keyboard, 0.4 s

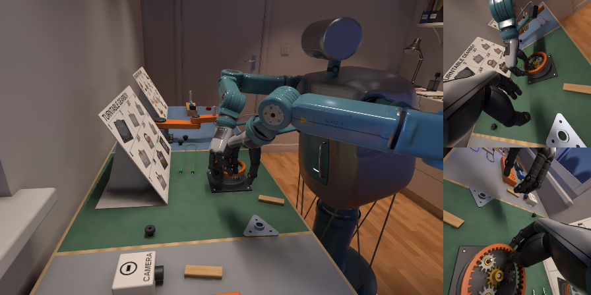R 15 378 717, 5 100 4, -47 5 -88, 4, tips 15 35 124, 24 55 125, 4 53 125. L 63 307 567, 1 100 0, 63 0 -77, 42, tips 15 -19 124, 24 -75 125, 6 -75 125. Base. Camera 440, 2 38 92, 100 -5 0

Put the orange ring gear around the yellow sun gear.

R> f3 x4 L> x1
